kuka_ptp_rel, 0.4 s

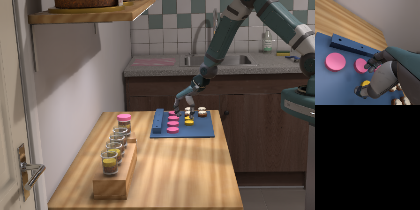R joints 63 41 112 -10 0, 328 -489 66, 0 0 -100, 46 -89 0, 49, tips 15 15 124, 21 78 125, 4 79 125. Torso joints 696. Base. Camera 1238 1236 643, -40 -88 -26, -91 42 -3

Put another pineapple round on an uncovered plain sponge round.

PTP_REL {A1 3.20, A2 3.08, A3 -2.10, A4 -1.19, A5 -0.19}
GRIP(48.9)
